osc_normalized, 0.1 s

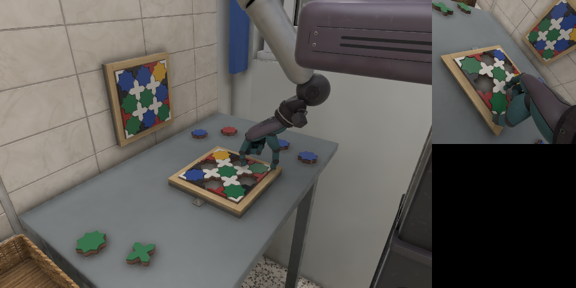R 290 -59 43, 0 0 -100, 92 38 0, 42, tips 15 8 124, 15 86 125, 6 43 72, -10 40 64, -21 39 57. Base. Camera -7 540 449, 52 -71 -47, -81 -59 -1

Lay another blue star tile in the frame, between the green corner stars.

[-0.018, -0.038, 0.036, 0.004, -0.005, -0.014, 0.13, 0.000, 0.000, 0.000, 0.000, 0.000, 0.000, 0.000, 0.000, 0.000, 0.000, 0.000, 0.009, -0.002, 0.000, 0.007, 0.000, 0.000, 0.000]
